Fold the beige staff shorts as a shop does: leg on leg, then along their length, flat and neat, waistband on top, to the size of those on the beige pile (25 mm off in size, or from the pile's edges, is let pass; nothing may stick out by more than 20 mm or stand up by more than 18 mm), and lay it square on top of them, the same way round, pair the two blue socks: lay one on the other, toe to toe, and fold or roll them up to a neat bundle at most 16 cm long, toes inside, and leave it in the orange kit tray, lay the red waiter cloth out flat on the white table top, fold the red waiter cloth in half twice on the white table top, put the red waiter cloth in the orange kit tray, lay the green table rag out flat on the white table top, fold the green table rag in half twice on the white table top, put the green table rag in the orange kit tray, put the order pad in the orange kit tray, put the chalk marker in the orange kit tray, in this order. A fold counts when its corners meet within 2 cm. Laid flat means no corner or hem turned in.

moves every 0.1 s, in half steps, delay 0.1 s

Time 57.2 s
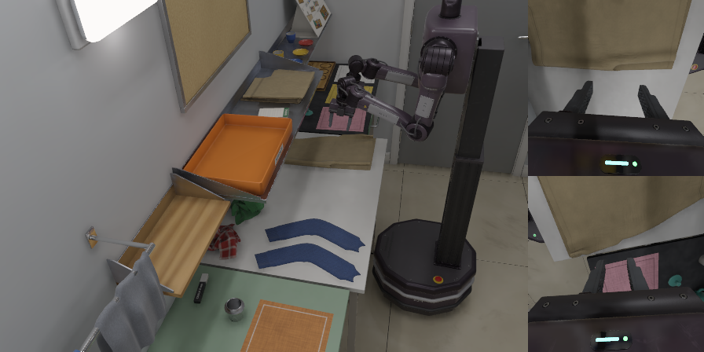C537 R579782757487599505407486533033e673755749 L562782707486599505593514467070e634755652

B500494511
hold
R501498494
hold
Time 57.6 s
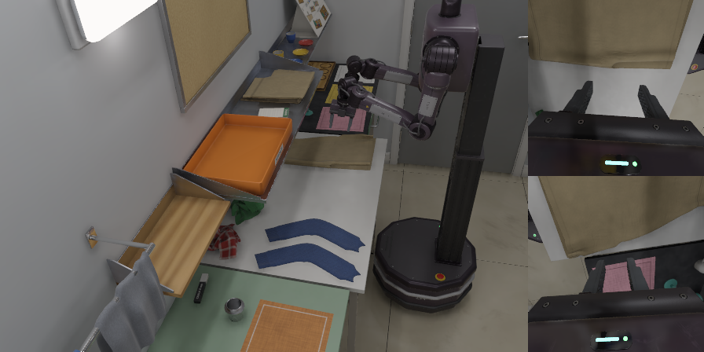C537 R578782756487599504406486530033e671755753 L562782705486599504594514470070e638755654

hold
hold
R494522501498500499507 L496522507498500499500
R485546502499500497515 L488546509499500497500
